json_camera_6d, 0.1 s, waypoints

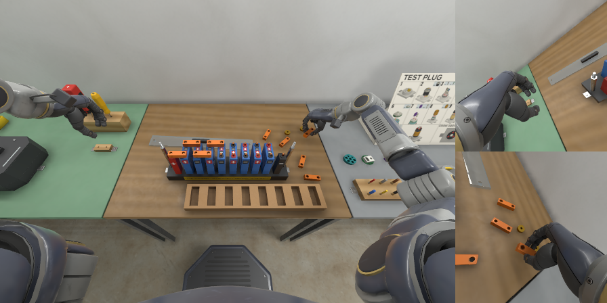R 363 -91 757, 0 58 82, -62 -64 45, 13, tips 15 32 124, 24 60 125, 7 61 125, -10 41 58, -21 40 53. L -382 -68 496, 0 58 81, 0 81 -58, 29, tips 14 -25 124, 24 -69 125, 6 -69 125, -10 -40 66, -21 -39 60. Base. Head 0 54. Camera 627, 0 -58 -81
{"right": {"position": [0.363, -0.091, 0.757], "rotation": [-0.781, 0.512, -0.357, -0.624, -0.637, 0.452], "gripper": 0.013, "thumb": [0.015, 0.032, 0.124], "index": [0.024, 0.060, 0.125], "middle": [0.007, 0.061, 0.125], "ring": [-0.010, 0.041, 0.058], "little": [-0.021, 0.040, 0.053]}, "left": {"position": [-0.382, -0.068, 0.496], "rotation": [1.000, -0.002, 0.000, 0.002, 0.812, -0.583], "gripper": 0.029, "thumb": [0.014, -0.025, 0.124], "index": [0.024, -0.069, 0.125], "middle": [0.006, -0.069, 0.125], "ring": [-0.010, -0.040, 0.066], "little": [-0.021, -0.039, 0.060]}, "base": [0.000, 0.000, 0.000], "head": [-0.001, 0.949]}

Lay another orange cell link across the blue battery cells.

{"right": {"position": [0.353, -0.112, 0.710], "rotation": [-0.833, 0.454, -0.317, -0.554, -0.679, 0.483], "gripper": 0.000, "thumb": [0.017, 0.048, 0.120], "index": [0.023, 0.052, 0.123], "middle": [0.006, 0.054, 0.122], "ring": [-0.010, 0.041, 0.058], "little": [-0.021, 0.041, 0.052]}, "left": {"position": [-0.382, -0.068, 0.495], "rotation": [1.000, 0.004, -0.008, -0.008, 0.811, -0.585], "gripper": 0.029, "thumb": [0.015, -0.024, 0.124], "index": [0.024, -0.069, 0.125], "middle": [0.006, -0.069, 0.126], "ring": [-0.010, -0.040, 0.066], "little": [-0.021, -0.039, 0.060]}, "base": [0.000, 0.000, 0.000], "head": [0.006, 0.948]}
